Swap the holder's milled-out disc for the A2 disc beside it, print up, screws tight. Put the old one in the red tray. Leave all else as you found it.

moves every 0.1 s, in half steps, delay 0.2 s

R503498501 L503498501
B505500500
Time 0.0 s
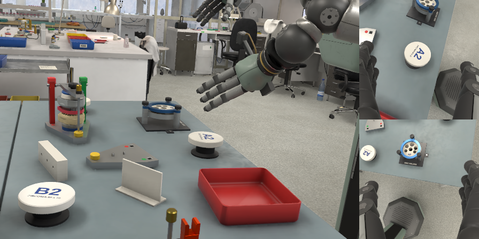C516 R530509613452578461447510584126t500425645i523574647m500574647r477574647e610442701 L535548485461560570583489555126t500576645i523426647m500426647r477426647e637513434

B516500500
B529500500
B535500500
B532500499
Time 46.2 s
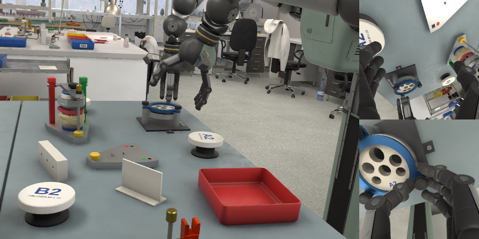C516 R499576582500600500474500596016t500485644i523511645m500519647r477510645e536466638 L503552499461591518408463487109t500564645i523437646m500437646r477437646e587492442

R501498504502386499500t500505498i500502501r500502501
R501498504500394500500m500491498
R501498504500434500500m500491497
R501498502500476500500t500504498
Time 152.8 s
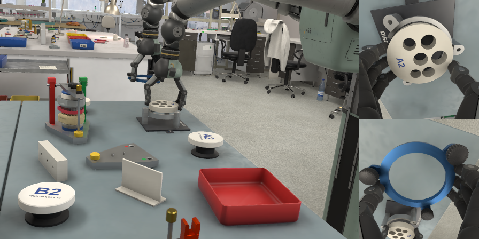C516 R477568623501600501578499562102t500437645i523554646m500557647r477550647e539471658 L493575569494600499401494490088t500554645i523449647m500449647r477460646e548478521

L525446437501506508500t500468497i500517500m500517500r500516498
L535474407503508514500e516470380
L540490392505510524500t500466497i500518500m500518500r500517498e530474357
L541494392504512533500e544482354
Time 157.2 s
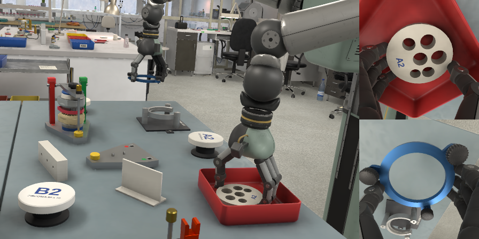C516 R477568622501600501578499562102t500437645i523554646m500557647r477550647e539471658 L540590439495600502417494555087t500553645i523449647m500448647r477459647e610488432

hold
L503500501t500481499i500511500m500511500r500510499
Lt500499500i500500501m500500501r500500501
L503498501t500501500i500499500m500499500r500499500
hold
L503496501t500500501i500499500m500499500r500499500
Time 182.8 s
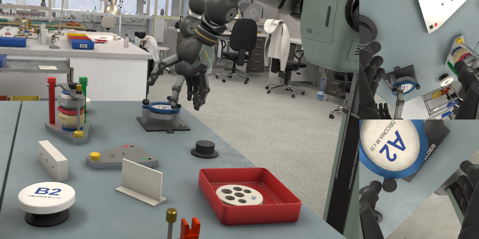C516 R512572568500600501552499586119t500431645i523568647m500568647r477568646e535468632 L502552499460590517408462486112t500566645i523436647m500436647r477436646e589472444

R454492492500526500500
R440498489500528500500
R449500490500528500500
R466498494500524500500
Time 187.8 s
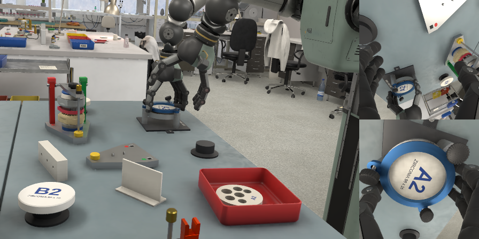C516 R497581566500600501578499563109t500434645i523556647m500561647r477552646e533478625 L502552499460590517408462486112t500566645i523436647m500436647r477436646e589472444

Rt500503500i500500499r500499500
Rt500509501i500497500m500498500r500498500
Rt500514502i500495501m500495501r500496501
Rt500515502i500493501m500494501r500493501
Ri500492501r500491500
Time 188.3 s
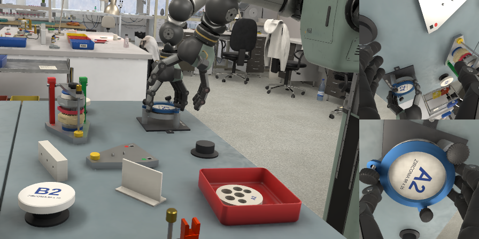C516 R497581566500600501578499563105t500437645i523557646m500559647r477551646e533478625 L502552499460590517408462486112t500566645i523436647m500436647r477436646e589472444

Rt500513501i500490501m500494501r500490500
hold
hold
hold
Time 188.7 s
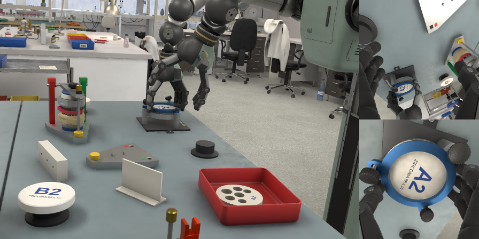C516 R497581566501600501578499563103t500438645i523556647m500559647r477551647e533478625 L502552499460590517408462486112t500566645i523436647m500436647r477436646e589472444

hold
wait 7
R501498502500498500500
R501500502500496500500
R503500501500492500500
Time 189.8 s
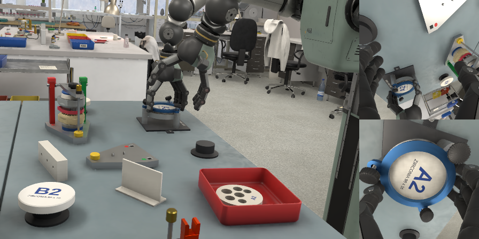C516 R497581566501600501578499563103t500438645i523556647m500558647r477550647e534478625 L502552499460590517408462486112t500566645i523436647m500436647r477436646e589472444

R503498503500490500500
R503498503500490500500
R501500504498490501500
hold
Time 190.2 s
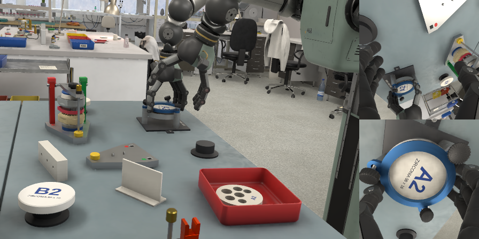C516 R497581566501600501574498568103t500438645i523556647m500558647r477550647e534478624 L502552499460590517408462486112t500566645i523436647m500436647r477436646e589472444

hold
hold
hold
hold
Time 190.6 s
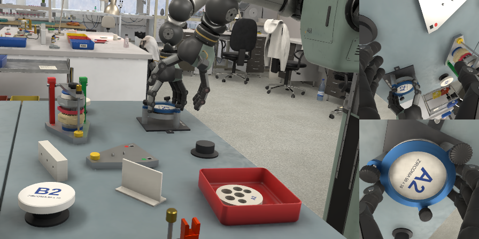C516 R497581566501600501571499570103t500438645i523556647m500558647r477550647e534478624 L502552499460590517408462486112t500566645i523436647m500436647r477436646e589472444

hold
R503498501t500507501i500496500m500498500r500496500
Rt500501500i500500501m500500501r500500501
Rt500499500i500501500m500501500r500501500
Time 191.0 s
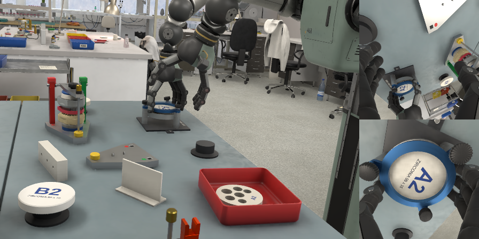C516 R497581566501600501571499570103t500437645i523556647m500558647r477550647e534478624 L502552499460590517408462486112t500566645i523436647m500436647r477436646e589472444

hold
Rt500499500i500501500m500501500r500501500
Rt500499500
Rt500495500i500505500m500505500r500505500
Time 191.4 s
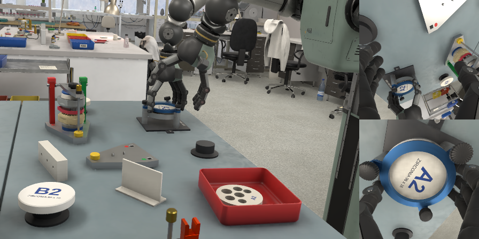C516 R497581566501600501571499570107t500436644i523558647m500560647r477552647e534478624 L502552499460590517408462486112t500566645i523436647m500436647r477436646e589472444

Rt500494500i500508500m500508500r500511500
Ri500508500m500509500r500514500
Rt500498501m500505500
Rm500501500
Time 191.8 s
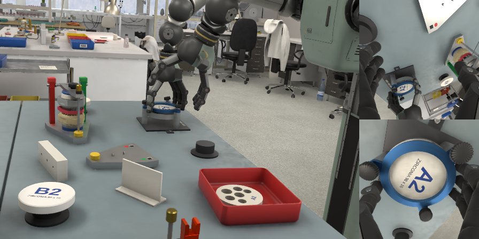C516 R497581566501600501571499570118t500431644i523564647m500566647r477559647e534478625 L502552499460590517408462486112t500566645i523436647m500436647r477436646e589472444

Rt500501501m500498500
Rt500501500
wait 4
R501496504
R503490503
R503482501
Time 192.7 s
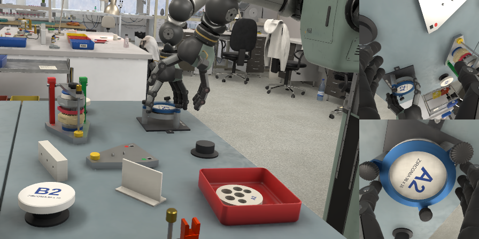C516 R497581566501600501571499570119t500431645i523568647m500568647r477567647e534478625 L502552499460590517408462486112t500566645i523436647m500436647r477436646e589472444

R503470501
R503454503500498500500
R503450503
R503460501
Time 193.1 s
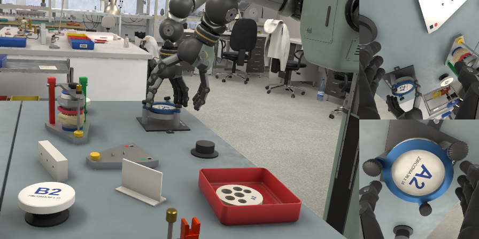C516 R497576566501600501571499570119t500431645i523567647m500568647r477567647e534474626 L502552499460590517408462486112t500566645i523436647m500436647r477436646e589472444

R501476502
R501490502
hold
hold
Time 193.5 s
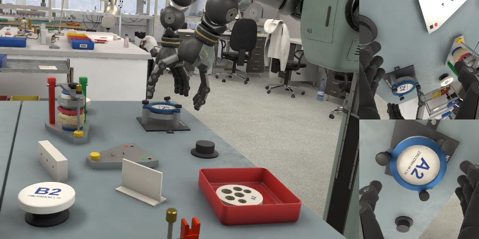C516 R497569566500600501571499571119t500431645i523567647m500568647r477567647e535471626 L502552499460590517408462486112t500566645i523436647m500436647r477436646e589472444

hold
R502498506500516500500t500503500i500497500m500498500r500497500
R503498507500536500500t500507500i500493500m500495500r500494500
R504498509500558500500t500510500i500490500m500491500r500491500
R502498512500574500500t500510500i500489500m500490500r500490500e498510505
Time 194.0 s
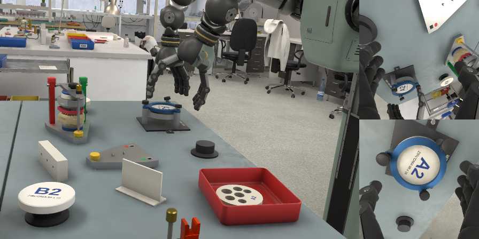C516 R497569566501600501576499565117t500432645i523566647m500566647r477566647e535472627 L502552499460590517408462486112t500566645i523436647m500436647r477436646e589472444

R501498514500582500500t500508500i500489500m500490500r500489500e500500506
R504498516500584500500t500506500i500489500m500490500r500489500e499502509
R505498517498584501500t500505500i500489500m500490500r500489500e500498511
R504498522498584501500t500506500i500489500m500490500r500489500e499500515
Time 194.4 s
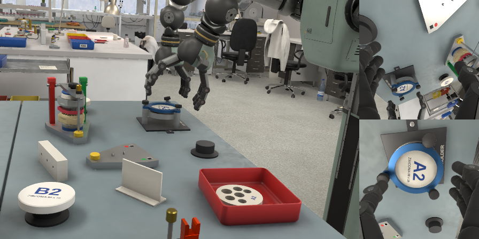C516 R497569569501600501599499514095t500443645i523553647m500555647r477554647e534473629 L502552499460590517408462486112t500566645i523436647m500436647r477436646e589472444

R503496525500584500500t500507500i500488500m500490500r500489500e501496514
R505498528500584500500t500509500i500488500m500489500r500489500e500500517
R505498530500584500500t500509500i500488500m500489500r500488500e500502522
R505500530499584498500t500510500i500495500m500489500r500495500e501502523
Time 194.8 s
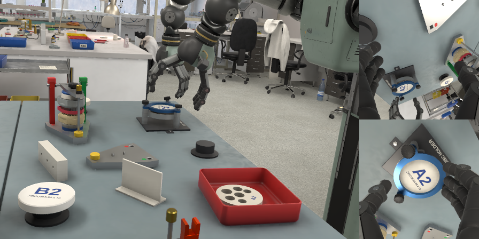C516 R497569573501600501588500453077t500449645i523540647m500543647r477541647e535471634 L502552499460590517408462486112t500566645i523436647m500436647r477436646e589472444

R505500530498584501500t500510500i500495500m500495500r500495500e500504522
R505504528500584500500t500509500m500494500r500496500e501504519
R505510524500582500500t500510500e499510513
R503514518500584500500t500503499i500497499m500496499r500497499e497516510
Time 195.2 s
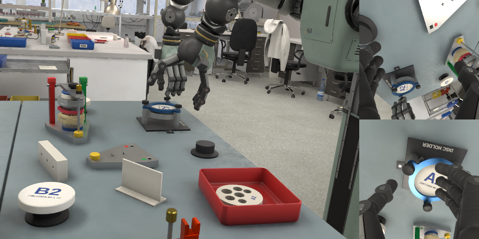C516 R498569579500600501543501410057t500459645i523531647m500533647r477533647e535472640 L502552499460590517408462486112t500566645i523436647m500436647r477436646e589472444

R502516512500584500500t500513497i500492498m500492498r500492498e496522506
R502514506498586501500t500502500i500500499m500500499r500499500e498510501
R501512504498586501500t500503500i500501500m500500499r500499500e497512499
R501510504500584500500i500504501m500503501r500503501e497516497
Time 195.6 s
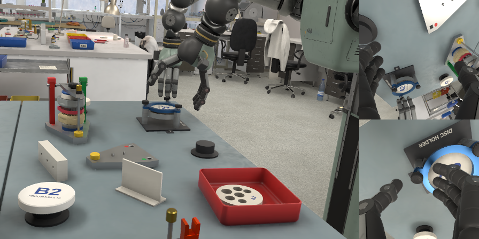C516 R498572582501600501482501402041t500468644i523526646m500527646r477527646e534474642 L502552499460590517408462486112t500566645i523436647m500436647r477436646e589472444

R503508503500582500500e498508494
R503506501500584500500e498508494
R503504501500584500500
R503504501498582501500r500501500
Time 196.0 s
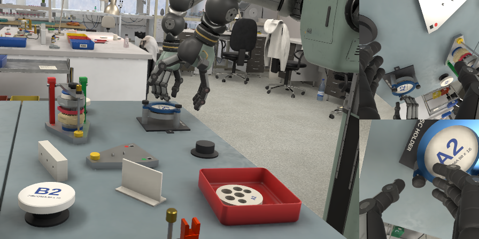C516 R498575582501600501427501432043t500468645i523529646m500529647r477528647e534476642 L502552499460590517408462486112t500566645i523436647m500436647r477436646e589472444

R501504504498564501500
R501504504500546500500
R501502504500524500500e498502490
R503498501500508500500
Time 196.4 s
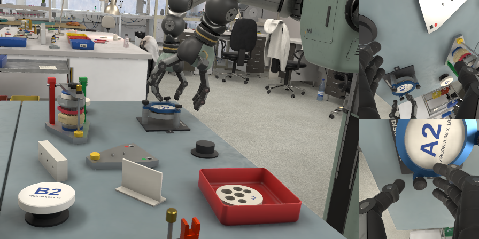C516 R498576582501600501402501479043t500469645i523529646m500529647r477529647e533481643 L502552499460590517408462486112t500566645i523436647m500436647r477436646e589472444

hold
R503498501
R503500501
R508502493500506500500
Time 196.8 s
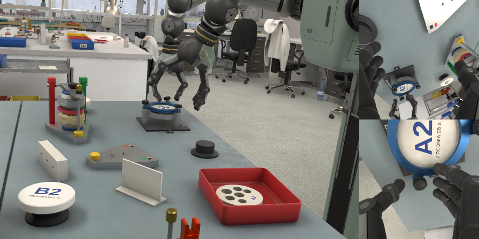C516 R498576582501600501401501486043t500469645i523529646m500529647r477529647e534480643 L502552499460590517408462486112t500566645i523436647m500436647r477436646e589472444

R514502486500512500500e499498486
R515502488498510501500e499494487
R514498492e501488491
R514498499e500494496
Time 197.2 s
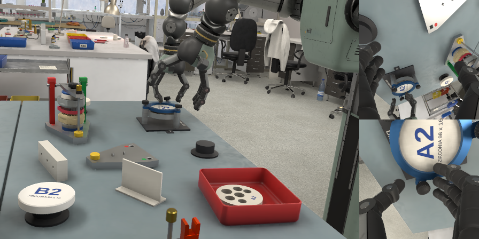C516 R500577580501600501400501492043t500469645i523529646m500529647r477529647e533479641 L502552499460590517408462486112t500566645i523436647m500436647r477436646e589472444

R513498501
R511500502500500500500
R510500503
hold
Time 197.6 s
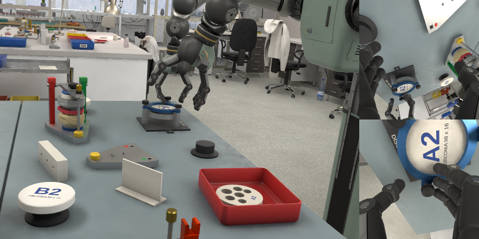C516 R502577579501600501400501492043t500469645i523529646m500529647r477529647e534478642 L502552499460590517408462486112t500566645i523436647m500436647r477436646e589472444

R501498502
R493498505
R484498508
R484496515
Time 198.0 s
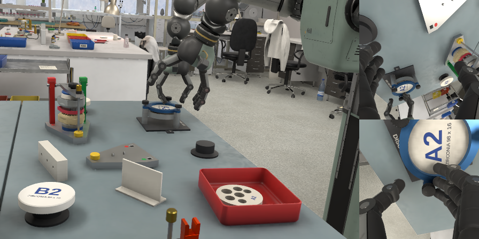C516 R502577580501600501400501492043t500469645i523529646m500529647r477530647e534478642 L502552499460590517408462486112t500566645i523436647m500436647r477436646e589472444

R489494517
R496494512
R500496506
hold
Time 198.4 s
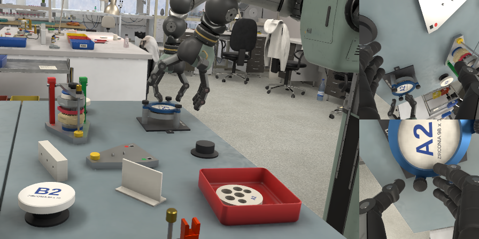C516 R499576582501600501400501492043t500469645i523529646m500529647r477530647e534478643 L502552499460590517408462486112t500566645i523436647m500436647r477436646e589472444

hold
R503492501
R503486501500498500500
R503476501500490500500
R502470499500478500500
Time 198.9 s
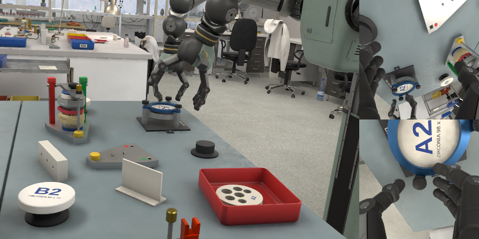C516 R499575582501600501400501492043t500469645i523529646m500529647r477530647e534477643 L502552499460590517408462486112t500566645i523436647m500436647r477436646e589472444

R493468488500464500500
R482474475500450500500
R470484462500436500500e499484438
R462494457500426500500e502484422
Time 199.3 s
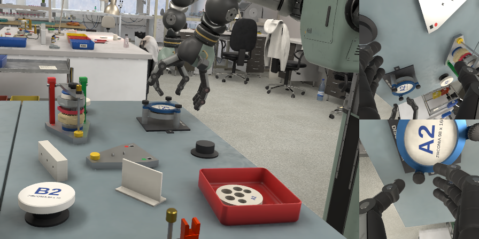C516 R497569580501600501404501471043t500469645i523529646m500529647r477530647e534473639 L502552499460590517408462486112t500566645i523436647m500436647r477436646e589472444

R458496452501420502500
R458498454501418502500
R459498456500418500500
R462502459500420500500
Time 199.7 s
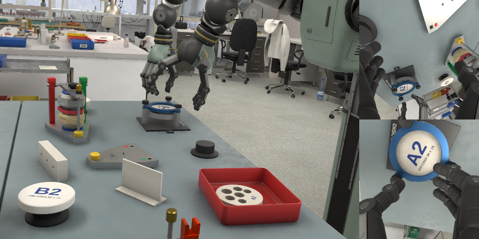C516 R489568570501600501434502425043t500469645i523529646m500529647r477530647e535471622 L502552499460590517408462486112t500566645i523436647m500436647r477436646e589472444

R473516470498420501500e506532440
R486528486498422501500e501540463
R495530498500430500500e498536479
R501524502501442502500e499524487
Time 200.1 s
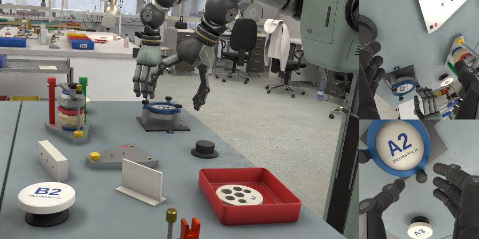C516 R482571561502600501488501401043t500469645i523529646m500529647r477530647e537476609 L502552499460590517408462486112t500566645i523436647m500436647r477436646e589472444

R503516503501456502500e499520492
R505512502500470500500e499520492
hold
R503500503500496500500
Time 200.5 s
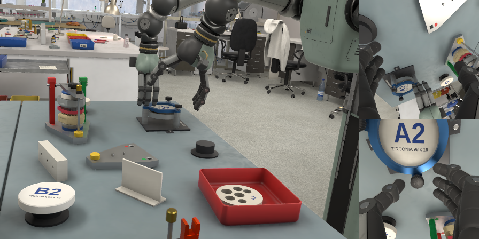C516 R481576561501600501528501404043t500469645i523529646m500529647r477530647e537479608 L502552499460590517408462486112t500566645i523436647m500436647r477436646e589472444

hold
hold
R503494503
R503486503500498500500
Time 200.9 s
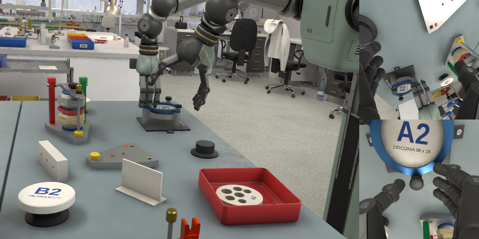C516 R481576561502600501532500405043t500469645i523529646m500529647r477530647e537480607 L502552499460590517408462486112t500566645i523436647m500436647r477436646e589472444

R503476503498478501500
R506470504498454501500
R519468504500426500500e505470507
R532468500500404500500e506462515
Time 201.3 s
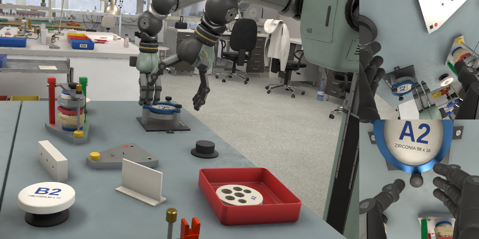C516 R481573561501600500543500410043t500469645i523529646m500529647r477530647e537476609 L502552499460590517408462486112t500566645i523436647m500436647r477436646e589472444

R549480494500394500500e504466522
R561492491500388500500e505466519
R567498491500388500500e508466514
R565498492500392500500e510466509
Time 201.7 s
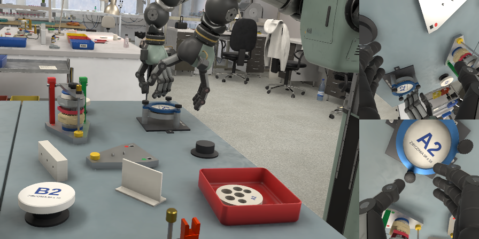C516 R489568560501600501592499461043t500469645i523529646m500529647r477530647e538467614 L502552499460590517408462486112t500566645i523436647m500436647r477436646e589472444

R565500492499392498500e507476508
R559504492500392500500e507480502
R545516493500390500500e501498497
R527528498500388500500e496514495
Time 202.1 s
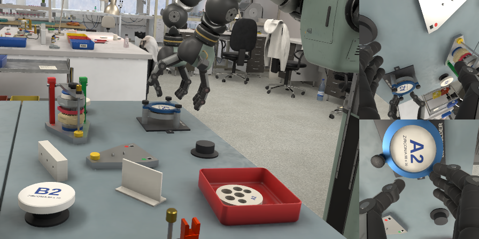C516 R502568558501600501591498540043t500469645i523529646m500529647r477530647e540460616 L502552499460590517408462486112t500566645i523436647m500436647r477436646e589472444

R511530500499390498500e492524497
R503524501500394500500e493520494
R501516504500416500500e494518496
R503510503500442500500e496514500
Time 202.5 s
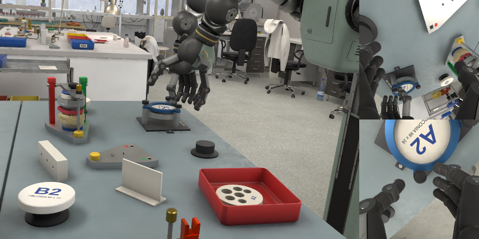C516 R507574557501600501531498595043t500469645i523529646m500529647r477530647e539463616 L502552499460590517408462486112t500566645i523436647m500436647r477436646e589472444

R503504501498468501500
R501500502
R501498504
hold
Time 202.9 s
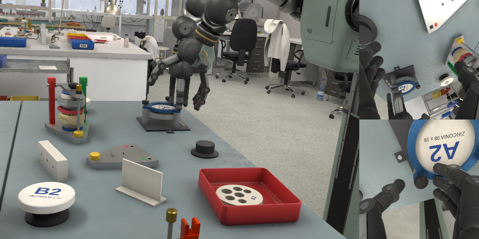C516 R507576557501600501494499600043t500469645i523529646m500529647r477530647e538464616 L502552499460590517408462486112t500566645i523436647m500436647r477436646e589472444

R501498502
R493502498501500502500
R486504492501498502500
R487502490
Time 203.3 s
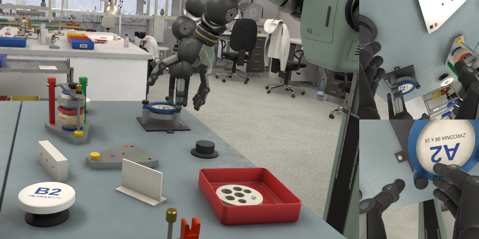C516 R506576557501600501494499600043t500469645i523529646m500529647r477530647e538465615 L502552499460590517408462486112t500566645i523436647m500436647r477436646e589472444

R492500490
R499498492
R503498492
R503498492
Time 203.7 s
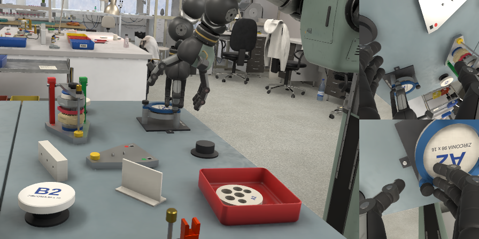C516 R504577554501600501493499600043t500469645i523529646m500529647r477530647e539466612 L502552499460590517408462486112t500566645i523436647m500436647r477436646e589472444

R502498495
hold
hold
R504498511
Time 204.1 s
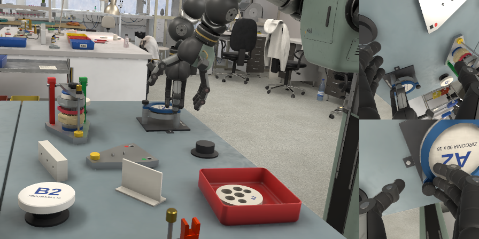C516 R504577553500600501493499600043t500469645i523529646m500529647r477530647e539466611 L502552499460590517408462486112t500566645i523436647m500436647r477436646e589472444

R508498520
R507498517
R505498509500498500500
R506498504500484500500
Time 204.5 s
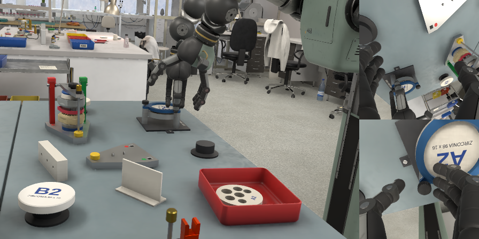C516 R505577555500600501493499600043t500469645i523529646m500529647r477530647e538465613 L502552499460590517408462486112t500566645i523436647m500436647r477436646e589472444

R506498504500468500500e497508499
R506498504500448500500
R507498506500430500500e498504501
R506496504500424500500e499502498
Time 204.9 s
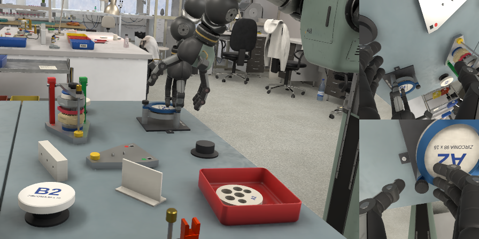C516 R506577556500600501470499595043t500469645i523529646m500529647r477530647e539465614 L502552499460590517408462486112t500566645i523436647m500436647r477436646e589472444

R507496506500424500500e498504501
R506496504500424500500e501498497
R506498504500426500500
R505498502500438500500
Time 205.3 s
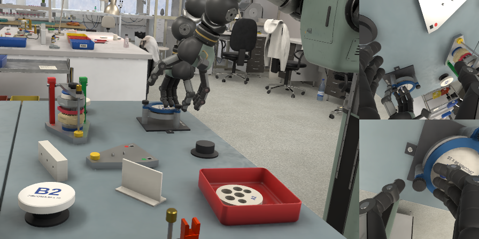C516 R507576557501600501423500564043t500469645i523529646m500529647r477530647e539464615 L502552499460590517408462486112t500566645i523436647m500436647r477436646e589472444

R503496503500458500500
R503498503500478500500
hold
hold
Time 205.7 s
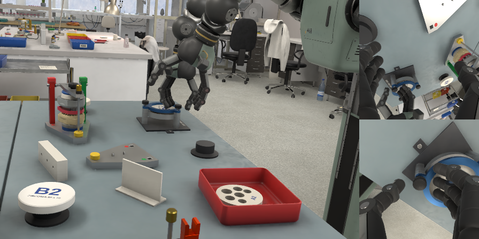C516 R507576557501600501406500534043t500469645i523529646m500529647r477530647e540462613 L502552499460590517408462486112t500566645i523436647m500436647r477436646e589472444

hold
R501498502500502500500t500503500i500497500m500496500r500496500
R501496502500506500500t500507500i500493500m500492500r500493500
R503498503498512501500t500510500i500490500m500489500r500490500
R503498503498522501500t500512500i500489500m500488500r500489500
